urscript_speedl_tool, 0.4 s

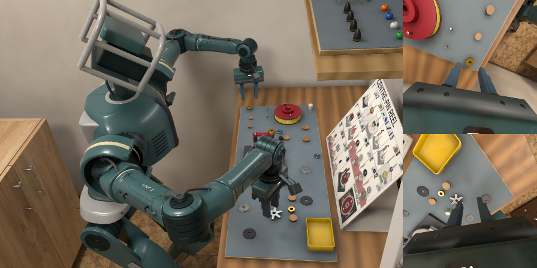R 97 872 783, 0 100 0, -62 0 -79, 33. L 93 900 1402, 0 100 -1, -100 0 -4, 41. Base. Camera 976, -7 60 79, 99 11 0

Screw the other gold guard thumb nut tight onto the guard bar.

speedl(in_tool([0.000, 0.000, 0.000, 0.00, 0.00, 0.00]), a=5) # right
rq_move(179) # right
speedl(in_tool([-0.005, 0.003, 0.027, 0.01, 0.01, 0.00]), a=5) # left
rq_move(161) # left
set_base([0.000, 0.000, 0.000])
